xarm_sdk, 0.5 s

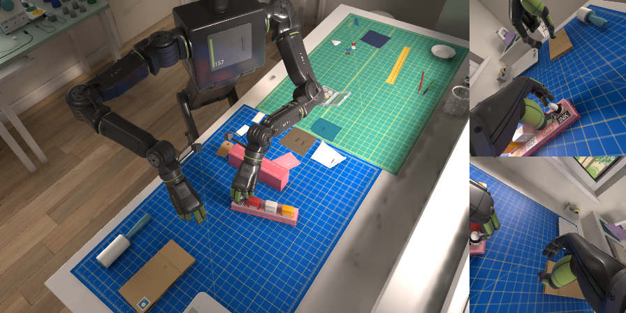R 517 -333 137, -1 1 -100, 98 18 -1, 36, tips 15 21 124, 24 72 125, 6 72 125, -10 41 66, -21 39 59. L 488 -165 72, 7 -7 -100, -61 79 -10, 20, tips 14 -28 124, 24 -66 126, 6 -61 124, -10 -42 57, -22 -42 51. Base. Camera 1107 -429 1102, -59 24 -77, 43 90 -5
right.set_servo_cartesian([516.9, -333.4, 136.9, -179.6, -0.4, 100.2])
right.set_gripper_position(317)
right.move_thumb(14.6, 21.5, 124.3)
right.move_index(24.1, 72.4, 125.4)
right.move_middle(6.4, 72.2, 125.4)
right.move_ring(-9.8, 40.6, 66.3)
right.move_little(-21.1, 39.5, 59.3)
left.set_servo_cartesian([488.5, -164.5, 71.7, -174.4, 1.0, -142.1])
left.set_gripper_position(180)
left.move_thumb(14.4, -28.2, 124.2)
left.move_index(24.4, -66.1, 126.1)
left.move_middle(6.2, -60.9, 124.3)
left.move_ring(-9.9, -42.5, 56.8)
left.move_little(-22.1, -41.7, 51.0)
base.move(0.0, 0.0, 0.0)

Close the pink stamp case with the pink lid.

right.set_gripper_position(320)
right.move_thumb(14.7, 20.7, 124.3)
right.move_index(23.9, 72.8, 125.4)
right.move_middle(6.3, 73.0, 125.4)
right.move_ring(-9.8, 40.6, 65.9)
right.move_little(-20.9, 39.5, 59.3)
left.set_servo_cartesian([442.3, -109.5, 112.4, -176.6, 0.6, -146.0])
left.set_gripper_position(636)
left.move_thumb(15.4, -3.2, 124.2)
left.move_index(23.5, -90.1, 124.9)
left.move_middle(6.2, -89.9, 125.0)
left.move_ring(-9.9, -41.1, 62.9)
left.move_little(-21.2, -39.7, 58.1)
base.move(-0.1, -0.1, 0.0)
